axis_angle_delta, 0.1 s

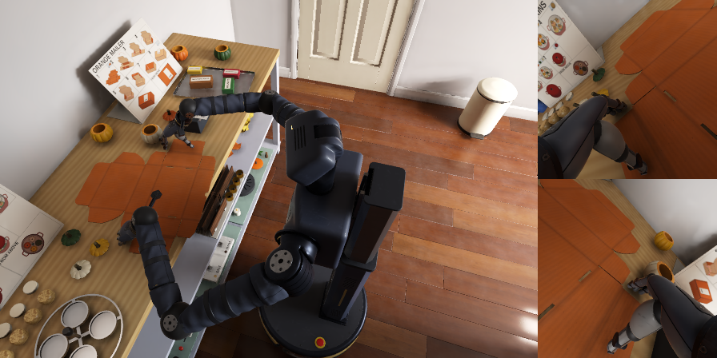R 688 -258 868, -8 -2 -100, 97 25 -8, 96, tips 15 -12 123, 21 106 124, 4 107 124, -13 107 122, -28 104 102. L 616 170 868, -8 -1 -100, -99 -8 8, 96, tips 15 12 123, 21 -106 124, 4 -106 124, -13 -107 122, -28 -104 102. Base. Camera -7 539 1951, 20 -55 -81, -95 -30 -3

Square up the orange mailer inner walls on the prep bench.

right position: -0.2 -0.1 -0.6; rotation: -0.18 0.98 0.02 1.4; thumb: 0.0 0.0 0.0; index: 0.0 0.0 0.0; middle: 0.0 -0.1 0.1; ring: 0.0 0.0 0.0; little: 0.0 0.0 0.0
left position: -0.1 0.0 -0.7; rotation: -0.06 1.00 0.04 1.7; thumb: 0.0 0.0 0.0; middle: 0.0 0.0 0.1
base: 0.0 0.0 0.0
